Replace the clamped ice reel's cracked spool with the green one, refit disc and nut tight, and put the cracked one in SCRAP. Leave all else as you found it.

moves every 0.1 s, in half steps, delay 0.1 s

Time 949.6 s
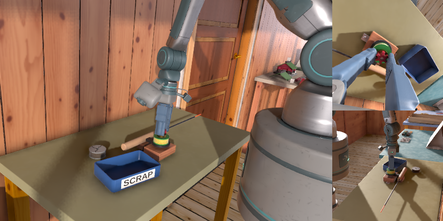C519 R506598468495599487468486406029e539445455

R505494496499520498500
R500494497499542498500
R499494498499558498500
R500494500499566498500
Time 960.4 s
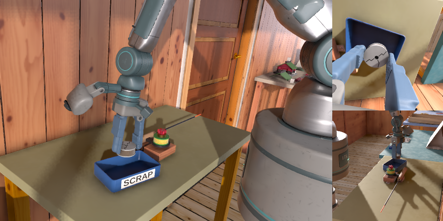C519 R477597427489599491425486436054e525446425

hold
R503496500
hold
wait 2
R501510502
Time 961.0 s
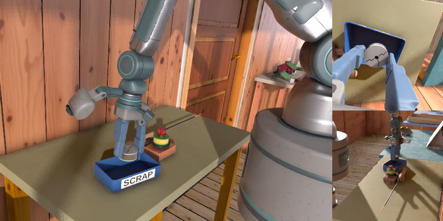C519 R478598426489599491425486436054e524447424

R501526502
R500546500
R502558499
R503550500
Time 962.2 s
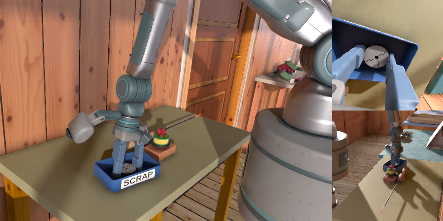C519 R478614426489599491425486436054e515459426

hold
hold
R503494500
hold
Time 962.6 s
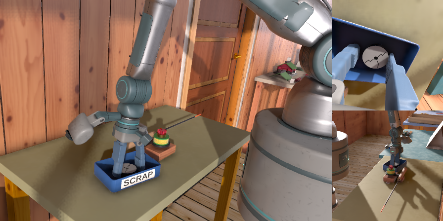C519 R478615426489599491425486436066e515460426

hold
R499484498
R497468497
R500440497
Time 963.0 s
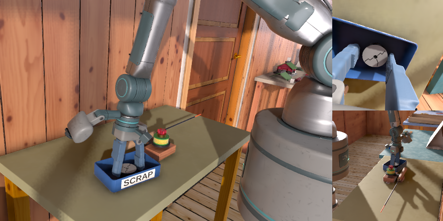C519 R477613425489599491425486436066e515459425

R503416500
R501400502
R504400502
R503420500
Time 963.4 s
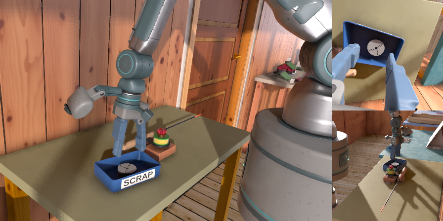C519 R477595425489599491425486436066e524446424

R503448500
R501474502
hold
R503496500
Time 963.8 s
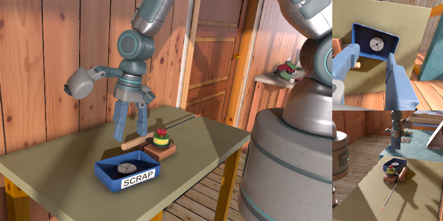C519 R477585425489599491425486436066e531438422

hold
hold
hold
hold
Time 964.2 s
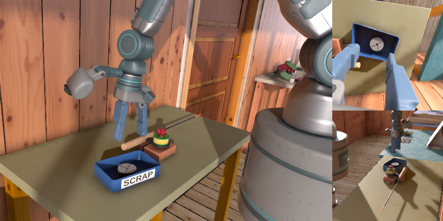C519 R477585425489599491425486436066e531438422

hold
hold
hold
hold
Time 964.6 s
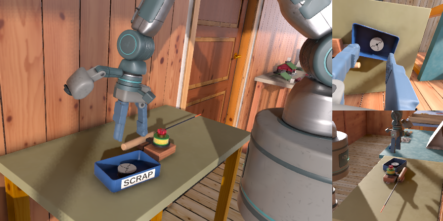C519 R477585425489599491425486436066e531438422

done
